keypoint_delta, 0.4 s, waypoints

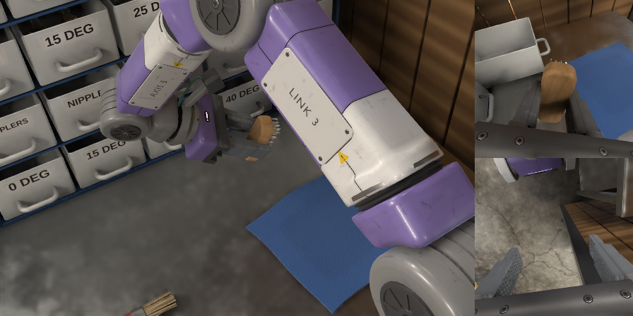R 494 519 332, 0 100 0, -49 0 87, 94. L -9 619 660, 80 54 26, 12 27 -95, 35. Camera 729, -5 71 71, 100 7 0

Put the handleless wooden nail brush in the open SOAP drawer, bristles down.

R500500500 L565442536430553536451566466
